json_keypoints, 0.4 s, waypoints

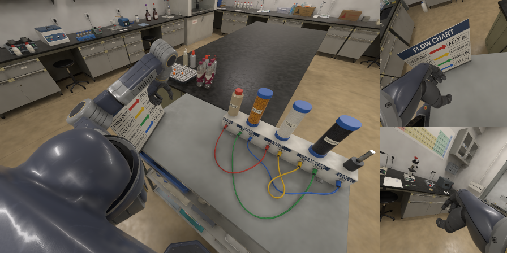R 197 -540 262, -11 -54 -84, -56 -66 50, 15, tips 15 26 124, 15 69 126, 7 43 74, -10 40 66, -22 39 59. L 466 498 292, 35 -16 -92, 40 -87 31, 41, tips 15 -19 124, 21 -75 125, 4 -75 125, -12 -76 122, -28 -78 109. Base. Head 39 46. Camera 95 52 691, 54 44 -72, 63 -78 0
{"right": {"points": [210.8, -475.9, 362.0, 207.2, -528.4, 252.8, 187.5, -551.9, 270.4], "thumb": [15.1, 25.6, 124.1], "index": [15.1, 68.6, 125.7], "middle": [6.6, 43.4, 73.7], "ring": [-9.8, 40.4, 66.0], "little": [-21.5, 39.3, 59.4]}, "left": {"points": [424.3, 517.7, 402.2, 478.5, 471.5, 300.9, 454.2, 524.6, 282.2], "thumb": [15.0, -18.6, 124.0], "index": [21.2, -74.9, 125.0], "middle": [4.3, -74.8, 125.0], "ring": [-12.5, -75.9, 121.6], "little": [-27.8, -78.3, 109.5]}, "base": [0.0, 0.0, 0.000], "head": [0.679, 0.802]}

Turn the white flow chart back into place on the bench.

{"right": {"points": [211.2, -476.0, 362.2, 207.7, -528.1, 252.7, 187.8, -551.9, 270.5], "thumb": [15.0, 25.3, 124.9], "index": [14.9, 69.1, 125.5], "middle": [6.6, 43.5, 73.9], "ring": [-9.8, 40.4, 66.2], "little": [-21.5, 38.8, 59.7]}, "left": {"points": [389.5, 664.5, 436.2, 424.6, 611.8, 329.6, 400.4, 666.3, 312.7], "thumb": [14.5, -17.9, 124.0], "index": [21.1, -75.4, 124.8], "middle": [4.3, -75.0, 124.9], "ring": [-12.5, -76.3, 121.6], "little": [-27.8, -78.4, 109.5]}, "base": [0.0, 0.1, 0.000]}
